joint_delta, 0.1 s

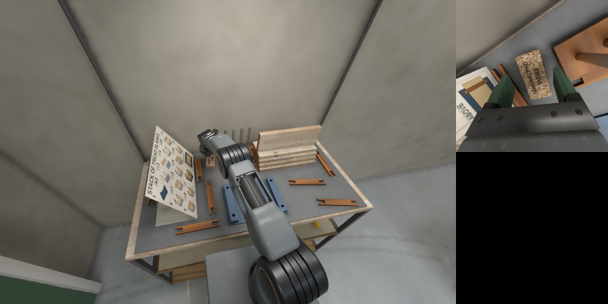R joints -12 71 52 -14 38 42, 724 110 93, 36 -8 -93, -34 -94 -5, 71. Torso joints 588. Base. Head -12 46. Camera 19 150 817, 68 -14 -72, -20 -98 0

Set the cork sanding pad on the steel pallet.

R498509499486490443500
